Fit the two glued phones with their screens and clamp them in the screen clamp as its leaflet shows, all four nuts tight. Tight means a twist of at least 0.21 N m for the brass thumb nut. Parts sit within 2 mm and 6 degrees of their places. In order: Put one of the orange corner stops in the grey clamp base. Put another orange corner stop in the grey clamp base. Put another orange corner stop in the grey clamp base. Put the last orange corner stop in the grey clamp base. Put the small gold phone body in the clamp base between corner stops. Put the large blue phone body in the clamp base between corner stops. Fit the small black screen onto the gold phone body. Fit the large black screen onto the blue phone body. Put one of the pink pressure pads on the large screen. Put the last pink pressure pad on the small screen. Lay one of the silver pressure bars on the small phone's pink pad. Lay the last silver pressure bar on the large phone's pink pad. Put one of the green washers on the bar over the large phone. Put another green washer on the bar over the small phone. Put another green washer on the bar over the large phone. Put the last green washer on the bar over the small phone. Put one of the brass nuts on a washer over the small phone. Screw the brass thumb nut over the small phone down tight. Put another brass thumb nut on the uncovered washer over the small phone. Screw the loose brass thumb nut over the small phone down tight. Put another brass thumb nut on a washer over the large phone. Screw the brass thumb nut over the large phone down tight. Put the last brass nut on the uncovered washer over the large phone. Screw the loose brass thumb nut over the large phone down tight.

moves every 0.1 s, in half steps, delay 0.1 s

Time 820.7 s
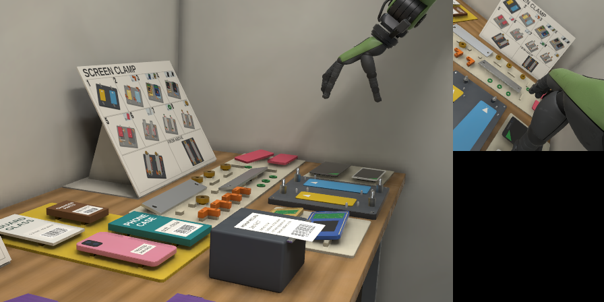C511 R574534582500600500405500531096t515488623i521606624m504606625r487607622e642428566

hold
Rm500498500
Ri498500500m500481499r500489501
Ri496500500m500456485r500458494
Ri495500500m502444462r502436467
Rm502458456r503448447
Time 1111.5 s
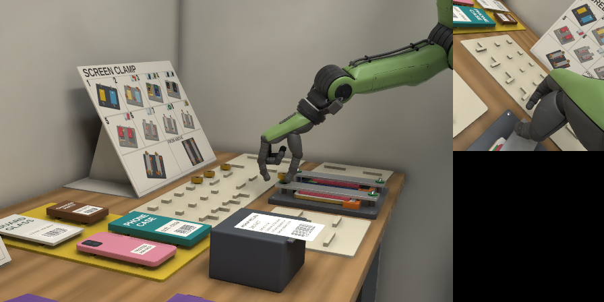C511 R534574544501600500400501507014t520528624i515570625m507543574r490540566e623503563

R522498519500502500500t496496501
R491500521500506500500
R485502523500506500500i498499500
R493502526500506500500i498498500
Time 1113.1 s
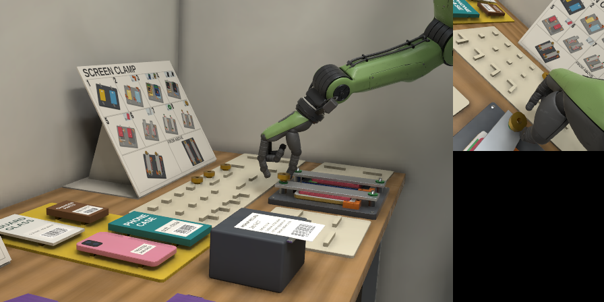C511 R532574552500600500401500515018t509523624i515569625m507543574r490540566e622501568

R496498478t508502500
R488498479499496503500t509503500
R484498481t508506499
R481498479500498500500t506509499
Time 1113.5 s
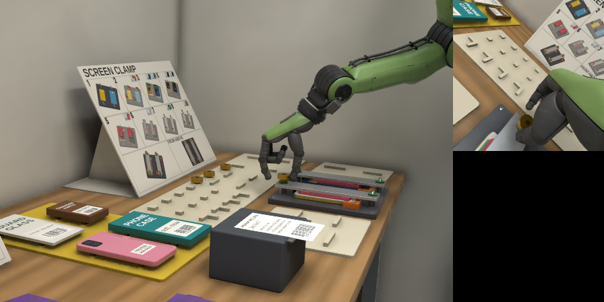C511 R531574548500600500401500512024t515517625i515569625m507543574r490540566e623502566

R487498477500496500500t503510498
R531500479500490500500t501509499
R575500490500484500500t497502500
R567500506500490500500t496498501
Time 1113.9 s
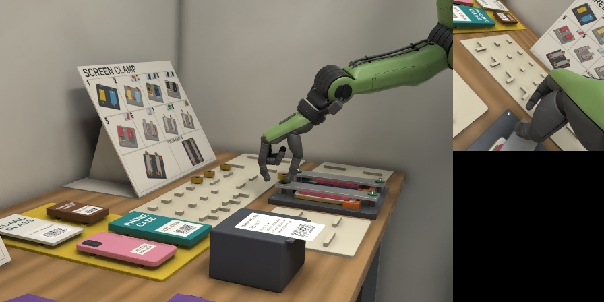C511 R534574544501600500400501507014t520527624i515569625m507543574r490540566e623503563

R520498518499500503500t496497501
R491502521500506500500
R483502524501508497500
R482502524501508497500t499499500
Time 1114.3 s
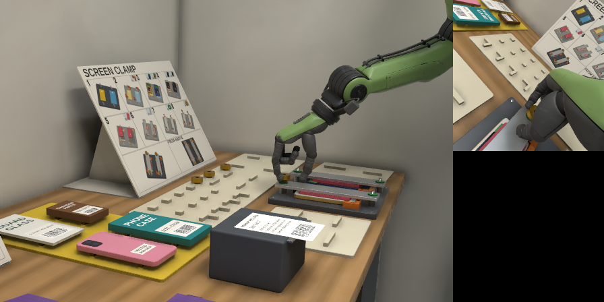C511 R538574545500600500400500506018t516525625i517572626m507543574r490540566e629500566

R481502522500508500500i498497500
R486500514500506500500
Ri499497499
hold
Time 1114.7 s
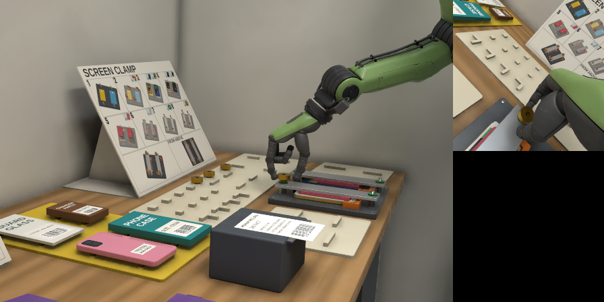C511 R535574549500600500401500511017t515524625i515570626m507543574r490540566e626500567

Ri500500499
R498500501
Ri500501501
R506500500
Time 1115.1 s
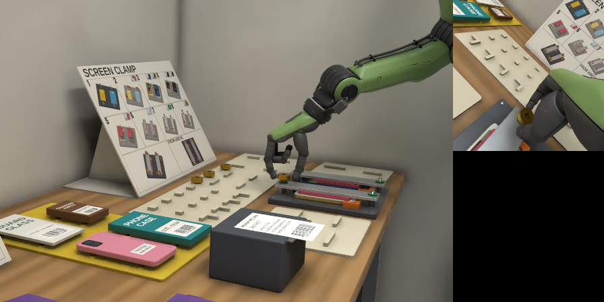C511 R535574549500600500401500511017t515524625i515569625m507543574r490540566e625500567

R518500502500498500500
R524500506
R521500511500498500500
R520502518i501495499
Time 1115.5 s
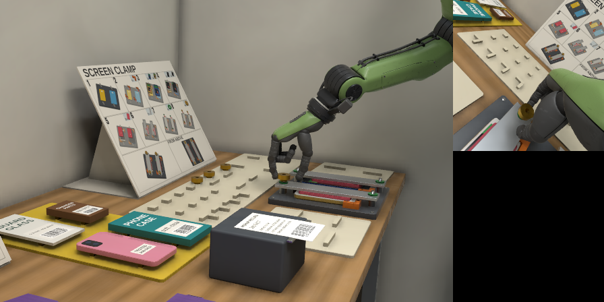C511 R537574549500600500400500510020t515524625i514575626m507543574r490540566e627499569

R522502524i501492499
R496502523500508500500i501491498
R450500520500516500500i501491498
R429500506500516500500i500496499
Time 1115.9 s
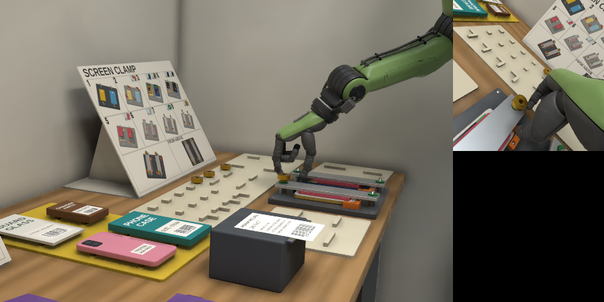C511 R538574554500600500401500513017t515524625i515569625m507543574r490540566e628497572

R458500486500506500500i500501501
R493500477500496500500i500503501
R508498477500492500500
R506498478500494500500t508502500
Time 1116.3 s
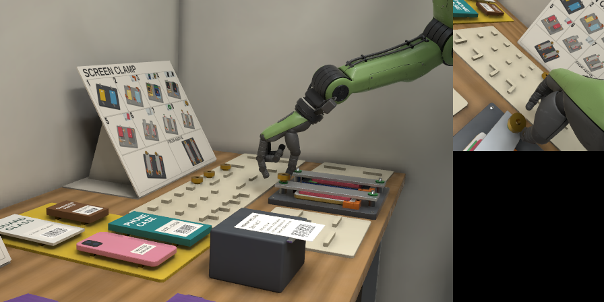C511 R531575552500600500401500516019t509522624i515569625m507543574r490540566e622501568

R499498477500496500500t509502500
R493498477500496500500t509503500
R486498480t509505499
R482498481499498503500t507508499
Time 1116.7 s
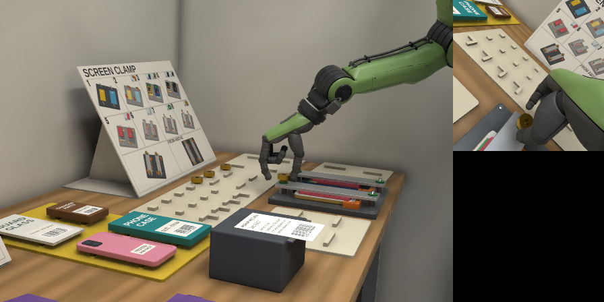C511 R532575548501600500401501512023t514518625i515570625m507543574r490540566e623502566

R480498478499496503500t504510499
R508498477500492500500t501510499
R560500483500486500500t499507499
R577500498500488500500t496499500
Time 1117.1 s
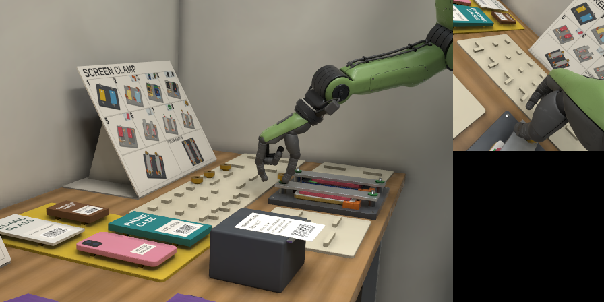C511 R531574544500600500400500508015t520527624i515570625m507543574r490540566e622503563

R544498513500496500500t496497500
R502498521500504500500
R486504520500506500500t498498501
R490504523500506500500t499499500
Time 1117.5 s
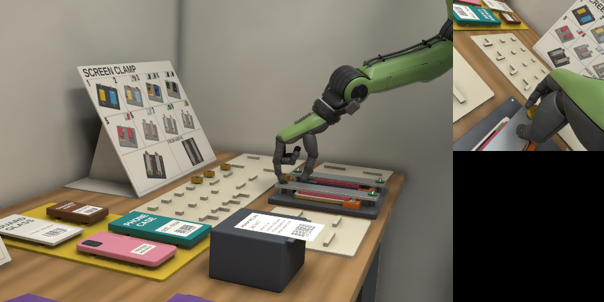C511 R538574545500600500400500506017t516525624i517572626m507543574r490540566e629500566

R499502526499506498500i498497499
R508502527501506497500
R513502523i498494499
R517502521i499491499
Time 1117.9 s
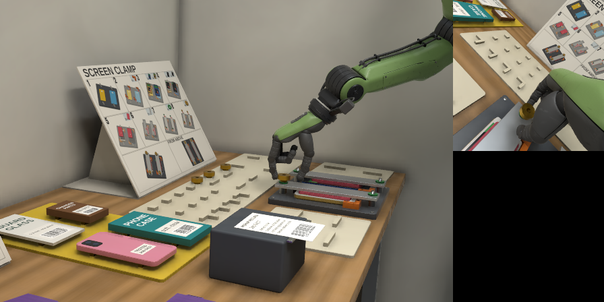C511 R538574549500600500400500509021t515524624i515577626m507543574r490540566e628499568

R520502522i500488499
R495502526500508500500i501487499
R448500520500516500500i501488498
R429498506500516500500i501496499
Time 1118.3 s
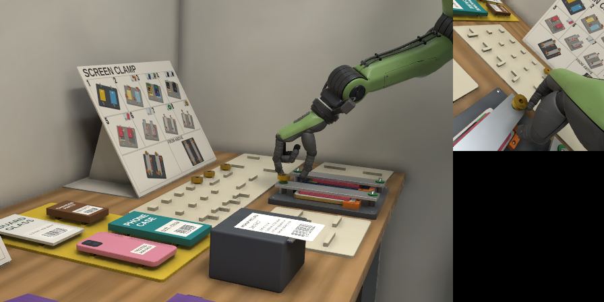C511 R538575554500600500401500513016t515524624i515567625m507543574r490540566e628497572

R456500487500506500500i500503500
R494502479500496500500i500505501
R508498477500492500500i500505501
R506498478500494500500t507501501
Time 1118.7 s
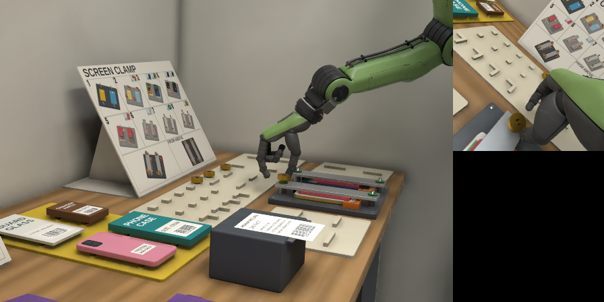C511 R531575552500600500401500515018t509523624i515568625m507543574r490540566e622501568

R500498478500496500500t508502501
R491498478498496501500t508502501
R486498480t508505500
R481498479499498503500t507508499
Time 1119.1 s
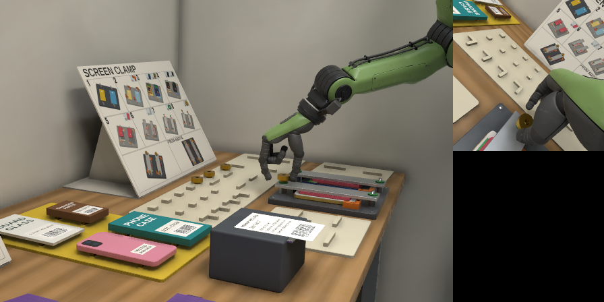C511 R532575548501600500401501512024t514518625i515570625m507543574r490540566e623502566

R480498478501496502500t505510499
R506500478500492500500t502510498
R561500485500486500500t499507499
R577500498500488500500t496499500
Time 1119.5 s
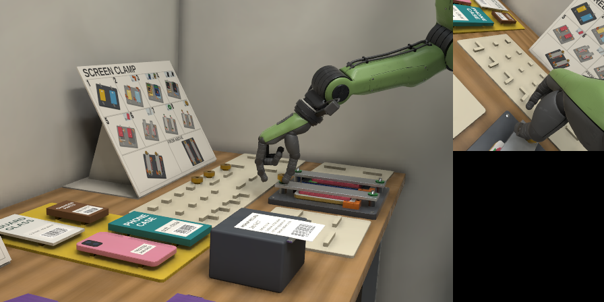C511 R531575544500600500400500508015t520527624i515570625m507543574r490540566e622503562

R544498513500496500500t496497501
R501500519500504500500t497496500
R487504522500506500500i499498500
R483502524500508500500t499499500
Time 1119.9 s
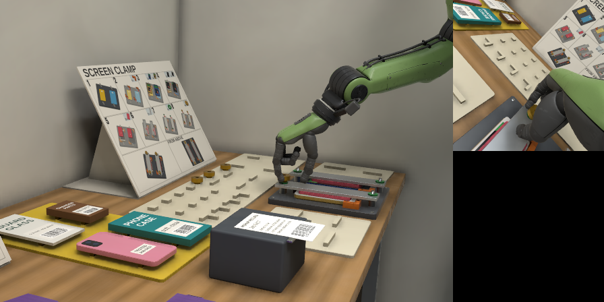C511 R538574545500600500400500506018t516524624i517572626m507543574r490540566e629500566

R481502522499510498500
R483502517i498497499
R489500511i499497499
R493498503i499497499
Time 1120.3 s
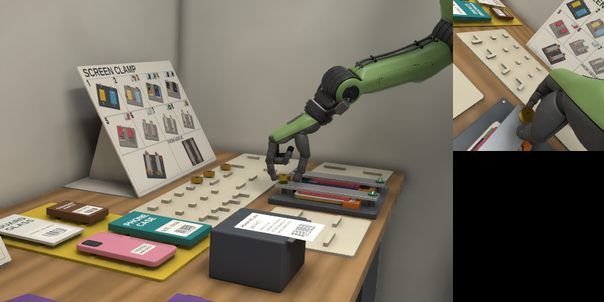C511 R535575549500600500401500511018t515524624i515570625m507543574r490540566e626500567

R496498500500500500500i500499500
Ri500501500
R500500500
R502500499
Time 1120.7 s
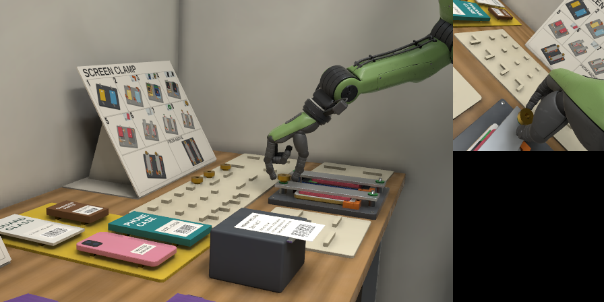C511 R535574549500600500401500511018t515524625i515570625m507543574r490540566e625500567

R511500502500498500500
R523500504
R523500510500498500500
R520502514i501497500
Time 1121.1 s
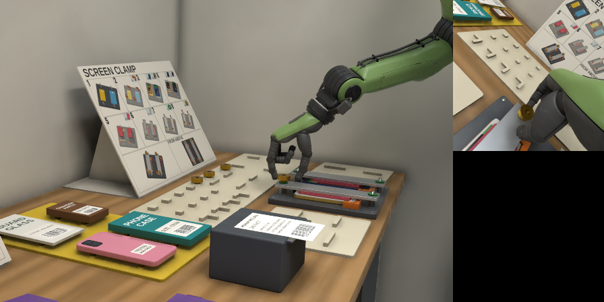C511 R537574549500600500400500510020t515524625i514574626m507543574r490540566e627499568

R521502520i501494500
R513502523500502500500i501491500
R475502523500512500500i501490499
R433500515499518498500i501491499
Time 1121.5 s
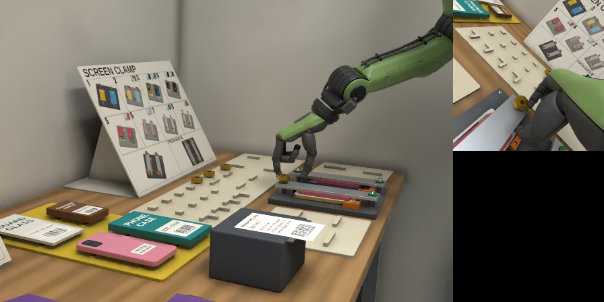C511 R539575553500600500401500510018t515524625i515571626m507543574r490540566e629497572

R438498496i500499500
R477500481502500499500i500502500
R504500477500492500500i499503500
R508498477t505502500
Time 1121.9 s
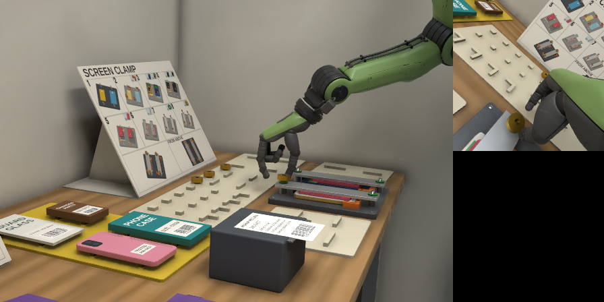C511 R531575552501600500401501516018t510522624i515568625m507543574r490540566e622501569

R504498477500494500500t507502500
R496498478500496500500t508503500i500501500
R489498478t508504500
R484498481499498503500t508506499
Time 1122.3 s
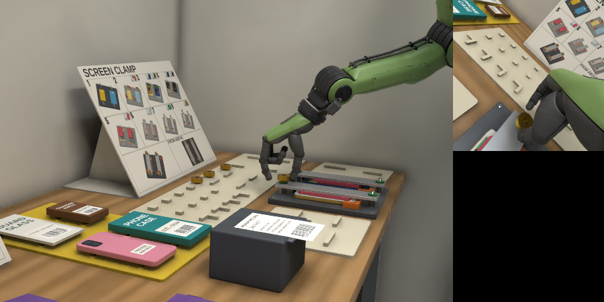C511 R532575549501600500401501513023t512519625i515570625m507543574r490540566e623502566

R480498478499496503500t507509499
R486498475501494502500t505511499
R529498480500490500500t502511498
R575500490500486500500t497501500
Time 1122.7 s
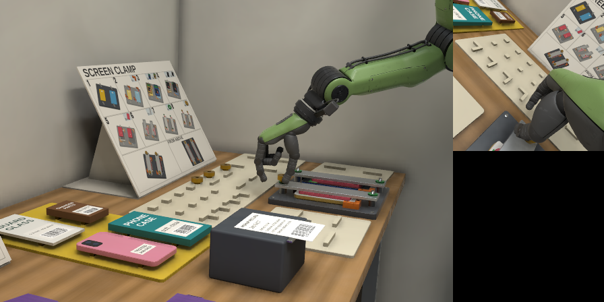C511 R530575544500600500400500509015t520526624i515570625m507543574r490540566e621503562

R564500505t496497500
R522498519500500500500t496496501
R491500521500506500500
R487502522499508498500
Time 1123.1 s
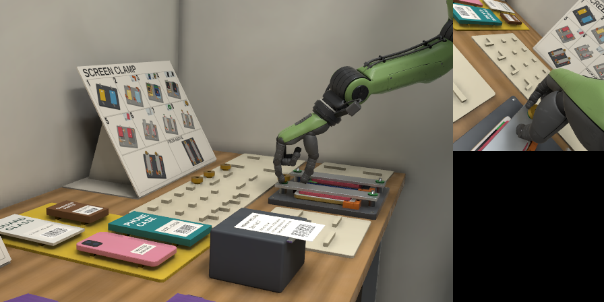C511 R539574545499600500400499505017t516525624i517571626m507543574r490540566e629500565

R493502526i498500500
R502502532502506499500
R510502531
R516504530501504497500i498495499
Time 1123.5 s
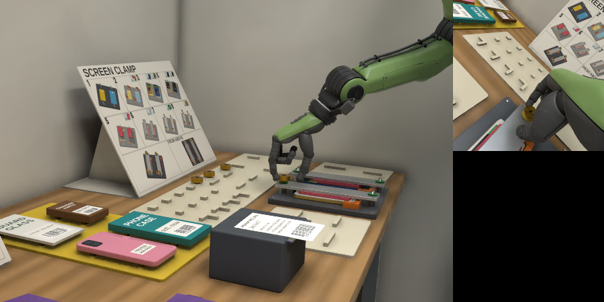C511 R537574548499600500400499508020t516524625i517575626m507543574r490540566e628500567

R521504531i498491499
R513502527499504498500i499488498
R473502524502512499500i500487498
R430500514500518500500i500492498
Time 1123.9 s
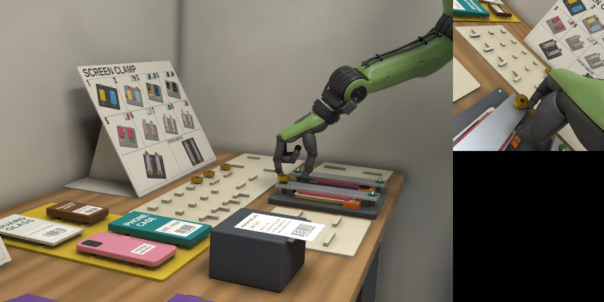C511 R540575553500600500401500511017t515524625i514569625m507543574r490540566e629497572

R438498496500512500500i500501500
R476500482500500500500i500503501
R504498477500494500500i500504501
R511496479500492500500
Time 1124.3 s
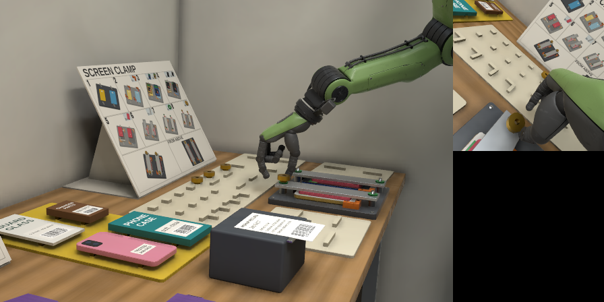C511 R531575552500600500401500516018t509523624i515568625m507543574r490540566e622501568

R516498481500492500500t508500500
R520498479500494500500t511498501
R515498488500496500500t508501500
Rt504501500
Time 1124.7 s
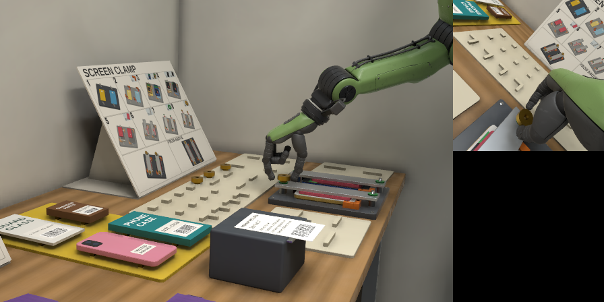C511 R534575549500600500401500511018t516523624i515570625m507543574r490540566e624501567

Rt499500500
Rt497500500
Rt497500500
Rt498496501i500506501m499500504
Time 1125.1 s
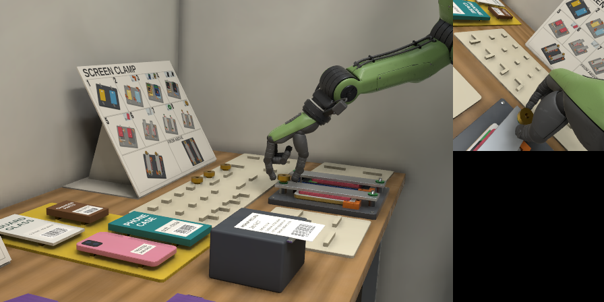C511 R535575549500600500401500511018t516523624i515570625m507543574r490540566e625501567

Rt499486502i502516502m498505523
Rt499474501i504527501m497528544
Rt500470498i505526499m500552545
Rt500478496i505518497m501553527
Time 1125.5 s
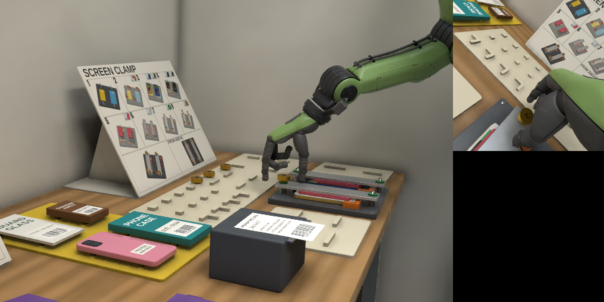C511 R535575549500600500401500511054t515504627i518592627m505556609r490540566e625501567

Ri505510497m501538511
Rm501522500
hold
Rt500499500
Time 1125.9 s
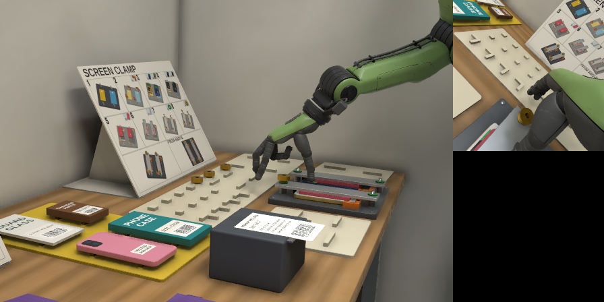C511 R535575549500600500401500511096t515489623i523602626m506603625r490540566e625501567

hold
R501500497501496502500t500512502i500497500m500494500
R500500496507486502500t500518502i500491500m500487501
R502500495512478504500t500516501m500487500
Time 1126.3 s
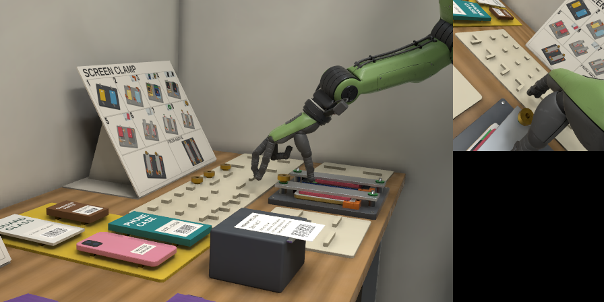C511 R535575549500600501400500509092t515494624i523598627m506603625r490540566e625500567

R500500496516472502500t500511500m500488500
R503500497520470501500t500511500i501493499m500488500
R500500496520470501500t500514500i500490500m500488500
R500500496519470503500t500512500i500489500m500488500
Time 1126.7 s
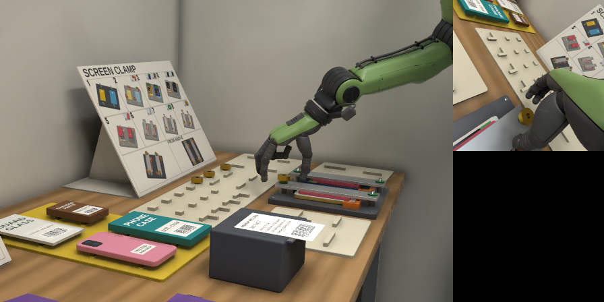C511 R535575548497599513401498489062t515511625i524589626m506587625r490540566e626501566

R502500495517472504500t500503500i500489500m500488500
R503502497519472503500t500502500i500490500m500495500
R503500497517470506500t500502500i500495500m500496500
R503502497518470508500t500503499m500498499
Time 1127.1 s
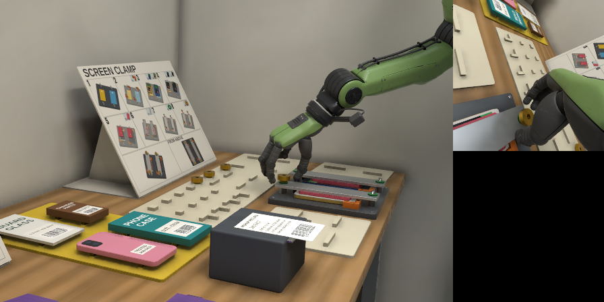C511 R535575548491597524405499469042t515518625i524575626m506575625r490540566e627501565

R503502497518470508500t501515497i499493499m500491498r500500498
R504502499516474507500t500505499i500495499m500497499r500500499
R504500499510484505500t501512498i500492499m500495499r500500498
Rt499493501i501503500m500504501r500500502
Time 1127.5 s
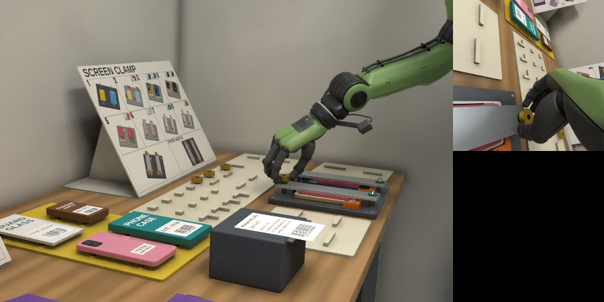C511 R535575548480592533413498451027t515527623i523570625m506569624r490540565e629501565

hold
Ri500503500m500502501r500500502
Rt500498501i500500501
Rt501505500i500496500m500496500
Ri500496500m500496500
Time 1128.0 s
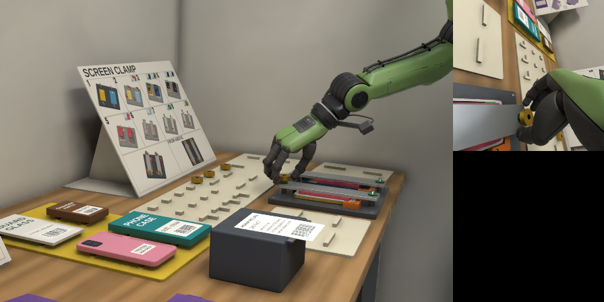C511 R535575548479592533413499450036t514521624i524572625m506571625r490540566e629501565

Rt500505500i500494500m500496500
Rt500504500i500495500m500496500
Ri500501500m500496500
Rt500501500m500496500
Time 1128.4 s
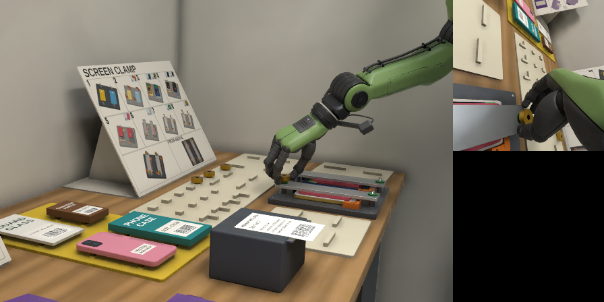C511 R535575548479592533413498450025t515527624i524568626m506566625r490540566e629501565

Ri500498500m501500500
Rt501515496i499490498m500494497r500500498
Rt502525491i498484496m500488495r500500497
Rt502522493i498487496m499489496
R501502502497504499500t503525491i498485495m499488495r500500497
R496500501492514497500t504527489m499485493r500500497
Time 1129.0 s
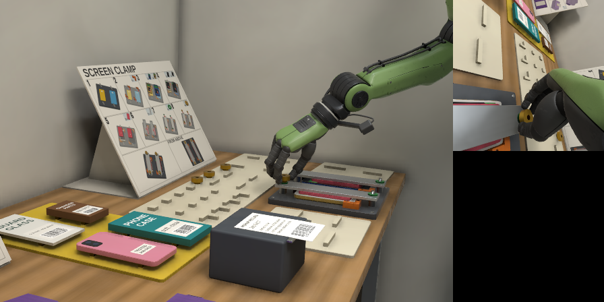C511 R535575548479592533413498450019t515530624i523563625m506565625r490540564e629500565

R496498501486524492500t504531487i498487496m500484493
R494498502484530491500t505534485i498486495m500482492r500500497
R495498504482530492500
R495498504481530495500r500501497
